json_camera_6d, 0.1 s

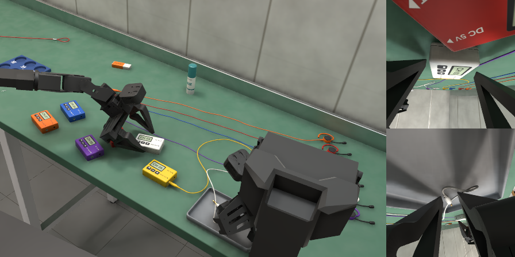R 64 171 827, -49 19 85, -78 35 -52, 20. L -117 27 977, 66 63 41, 27 -71 65, 63. Camera 659, 8 -78 -62
{"right": {"position": [0.064, 0.171, 0.827], "rotation": [0.396, 0.918, 0.022, -0.777, 0.348, -0.524], "gripper": 0.020}, "left": {"position": [-0.117, 0.027, 0.977], "rotation": [-0.699, 0.321, 0.639, 0.272, -0.707, 0.653], "gripper": 0.063}}

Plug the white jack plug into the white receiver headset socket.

{"right": {"position": [0.064, 0.169, 0.829], "rotation": [0.397, 0.918, 0.021, -0.777, 0.348, -0.524], "gripper": 0.020}, "left": {"position": [-0.117, 0.027, 0.977], "rotation": [-0.698, 0.327, 0.638, 0.266, -0.708, 0.654], "gripper": 0.036}}
